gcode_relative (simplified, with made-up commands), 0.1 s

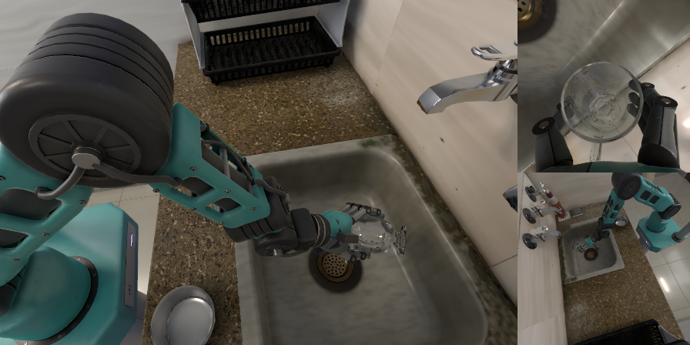R 652 -64 912, 87 -9 -49, 40 71 58, 69, tips 0 -44 122, 19 40 123, 0 40 123, -19 38 123. Camera 414 -219 1416, 11 60 -79, 96 -27 -8

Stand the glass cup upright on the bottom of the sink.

G91 G1 X2.2 Y-0.6 Z-3.8 A6.4 B0.1 C-3.8 S54.8
